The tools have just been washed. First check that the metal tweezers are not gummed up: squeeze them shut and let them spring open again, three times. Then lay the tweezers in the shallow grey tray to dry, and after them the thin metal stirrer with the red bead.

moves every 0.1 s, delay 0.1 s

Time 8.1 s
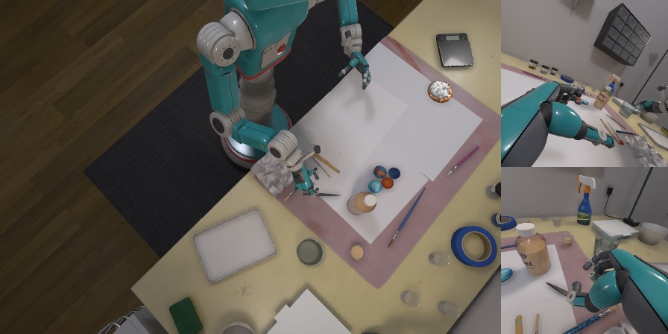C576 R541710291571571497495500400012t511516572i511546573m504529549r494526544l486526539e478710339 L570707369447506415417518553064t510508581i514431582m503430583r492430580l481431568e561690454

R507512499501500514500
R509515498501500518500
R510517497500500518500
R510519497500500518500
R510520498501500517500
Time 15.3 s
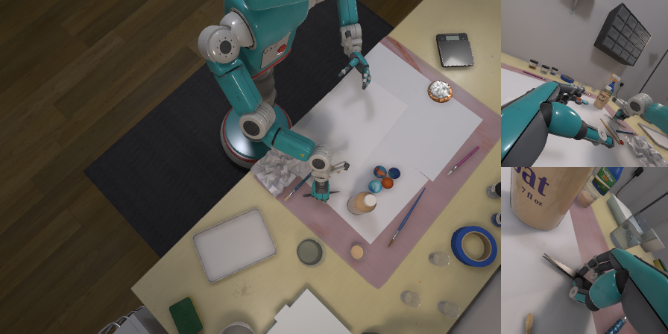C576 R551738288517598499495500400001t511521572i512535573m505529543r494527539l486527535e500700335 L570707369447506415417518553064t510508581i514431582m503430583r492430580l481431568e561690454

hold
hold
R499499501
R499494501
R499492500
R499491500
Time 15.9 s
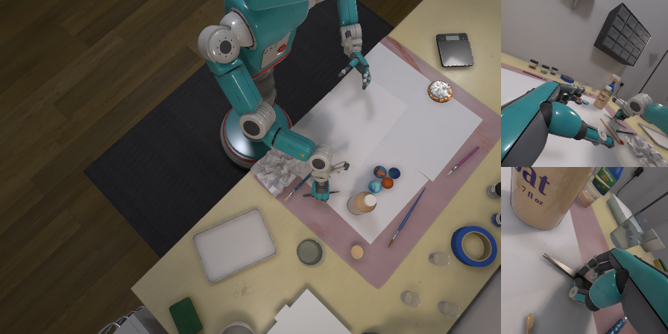C576 R551736288517599499495500400001t511521572i512535573m505529543r494527539l486527535e499700334 L570707369447506415417518553064t510508581i514431582m503430583r492430580l481431568e561690454

R500488500
R500486500
R499491500
hold
hold
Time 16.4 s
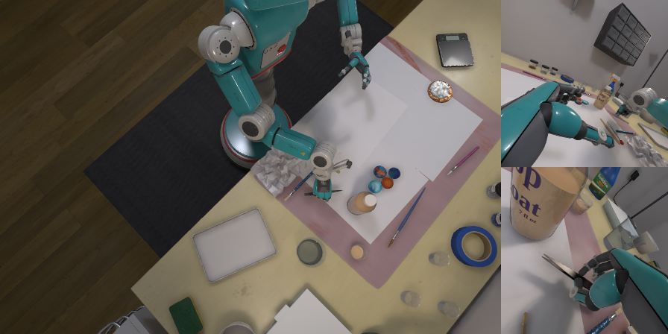C576 R551731288517598499495500400001t511521572i512535573m505529543r494527539l486527535e499699334 L570707369447506415417518553064t510508581i514431582m503430583r492430580l481431568e561690454

hold
R495492498500500496500
R489483496499500492500
R478480491499500489500
R467482485500500487500e463505491
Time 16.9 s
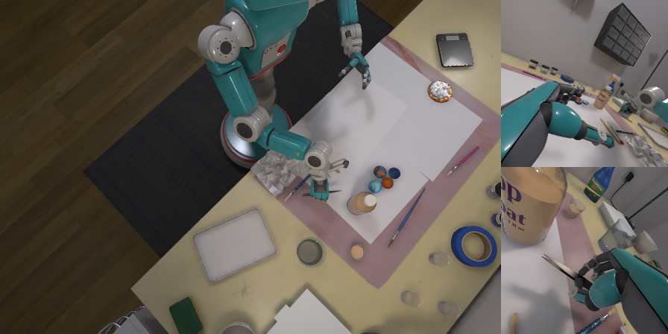C576 R546725286527596498495500400001t511521572i512535573m505529543r494527539l486527535e492701332 L570707369447506415417518553064t510508581i514431582m503430583r492430580l481431568e561690454

R458487481500500488500e458503491
R455491479499500490500e459501494
R454495479499500493500
R453499479
R453503479
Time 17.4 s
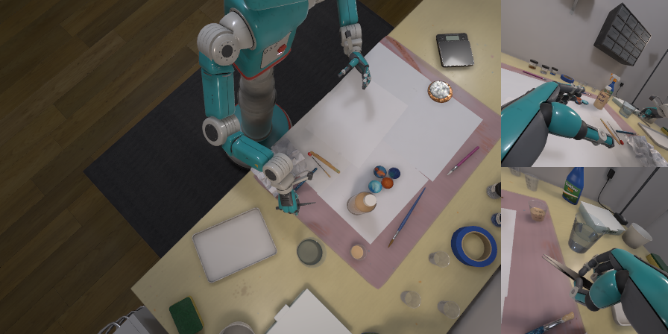C576 R523720275542591498495500400001t511521572i512535573m505529543r494527539l486527535e471702330 L570707369447506415417518553064t510508581i514431582m503430583r492430580l481431568e561690454

R453505479500500502500
R454508479500501505500
R455512479500501507500
R458516481501500509500
R463519483501500511500
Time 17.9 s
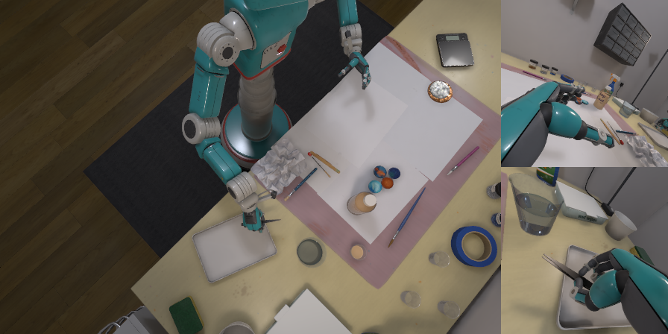C576 R498725264533594498494500400001t511521572i512535573m505529543r494527539l486527535e460697328 L570707369447506415417518553064t510508581i514431582m503430583r492430580l481431568e561690454

R472520487500500512500
R480519491500500511500
R488517495500500508500
R494514498500500504500
R497511499
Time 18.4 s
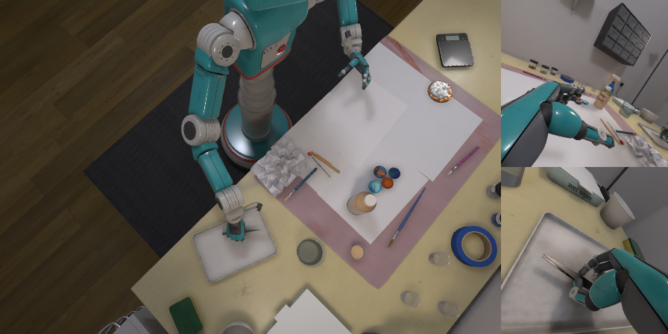C576 R488734259517598499495500400001t511521572i512535573m505529543r494527539l486527535e462696327 L570707369447506415417518553064t510508581i514431582m503430583r492430580l481431568e561690454

R499509500
hold
hold
hold
Rt501503499i501497499
Rt500499500i500499500
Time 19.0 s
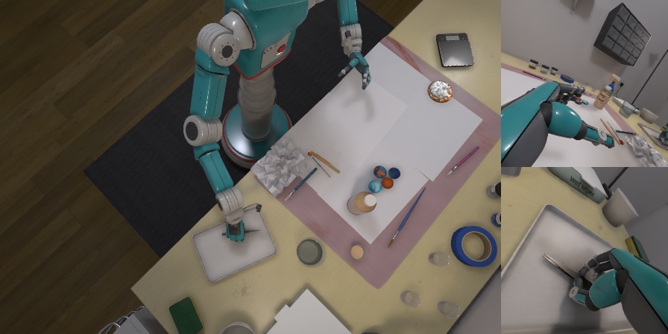C576 R488736259517598499495500400001t511521572i512535573m505529543r494527539l486527535e463696327 L570707369447506415417518553064t510508581i514431582m503430583r492430580l481431568e561690454

Rt500498500i500502500
Rt499496500i499505500
Rt500495500i499510500m500500501r500500501l500500501
Rt500499500i499508500m500500503r500500502l500500502
Rm500500504r500500503
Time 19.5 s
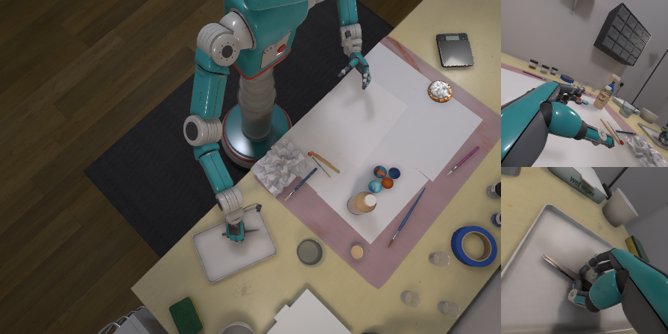C576 R488736259517598499495500400009t511516572i512541573m505529544r494527539l486527535e463696327 L570707369447506415417518553064t510508581i514431582m503430583r492430580l481431568e561690454

Rm500500504r500499504l500499503
hold
Rm500500502l500499502
hold
hold
R501496502500501496500
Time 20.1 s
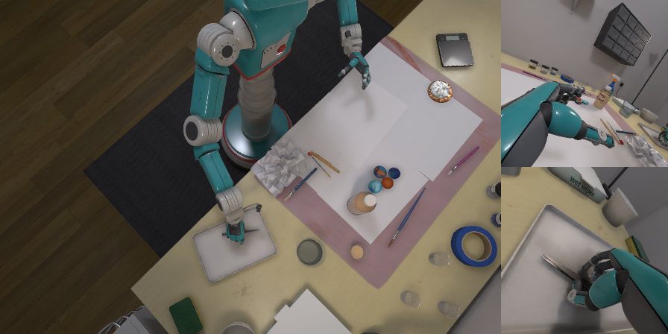C576 R488736259517598499495500400009t511518572i511544573m505529549r494526543l486526539e463696327 L570707369447506415417518553064t510508581i514431582m503430583r492430580l481431568e561690454

R503491504499502491500l501500501
R506489507498504487500
R510490510498506485500
R513491514498506484500
R515491516498507483500t500501500i500499500
